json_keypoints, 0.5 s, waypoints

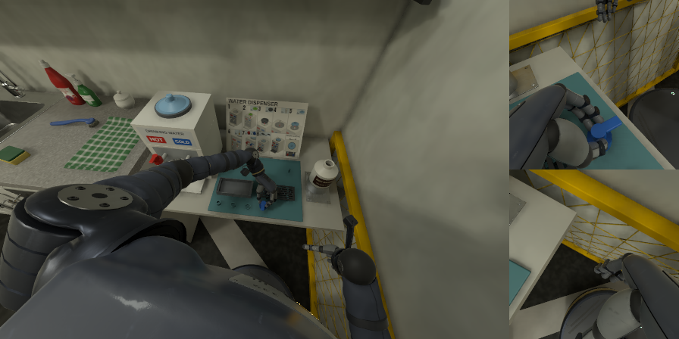R 326 -104 120, 6 58 -81, 36 -77 -53, 96, tips 15 -12 123, 21 106 124, 4 106 125, -13 107 122, -28 104 102. L 430 154 45, -47 -6 -88, -11 99 0, 17, tips 15 -30 124, 24 -63 125, 6 -62 124, -10 -43 56, -22 -42 51. Base. Head 28 54. Camera 115 34 763, 52 28 -81, 47 -88 0
{"right": {"points": [319.5, -174.4, 217.7, 305.3, -59.8, 151.1, 347.2, -149.0, 89.8], "thumb": [15.0, -12.0, 123.1], "index": [21.1, 105.6, 124.2], "middle": [4.0, 106.3, 125.3], "ring": [-12.5, 106.7, 121.6], "little": [-28.1, 104.4, 102.2]}, "left": {"points": [486.4, 161.2, 151.0, 428.0, 172.9, 45.2, 432.1, 135.7, 45.4], "thumb": [14.9, -30.2, 124.2], "index": [23.6, -63.0, 125.4], "middle": [5.8, -62.2, 124.4], "ring": [-9.6, -42.6, 56.1], "little": [-21.9, -41.7, 51.0]}, "base": [0.0, 0.0, 0.000], "head": [0.489, 0.944]}

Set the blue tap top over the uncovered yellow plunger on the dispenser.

{"right": {"points": [319.3, -174.3, 217.8, 305.1, -59.8, 151.2, 347.0, -148.9, 89.9]}, "left": {"points": [476.5, 178.4, 177.0, 413.7, 175.6, 71.2, 439.3, 127.5, 71.3], "thumb": [14.7, -21.5, 124.2], "index": [23.5, -71.7, 125.3], "middle": [5.8, -71.7, 125.3], "ring": [-9.6, -40.9, 60.2], "little": [-21.9, -40.7, 53.9]}, "head": [0.487, 0.944]}
